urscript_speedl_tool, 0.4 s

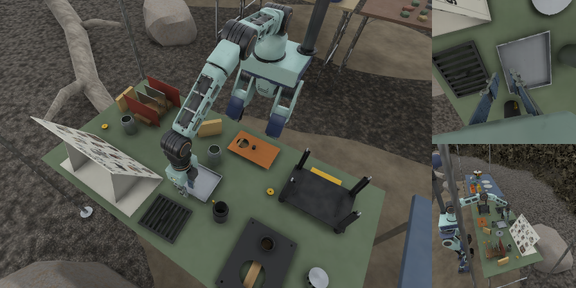R -108 810 402, 2 100 1, 51 -1 86, 30. Base. Camera 866, 0 80 60, 100 0 0

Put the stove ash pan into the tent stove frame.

speedl(in_tool([0.001, -0.001, 0.067, 0.00, 0.00, 0.00]), a=5)
rq_move(200)
set_base([0.000, 0.000, 0.000])
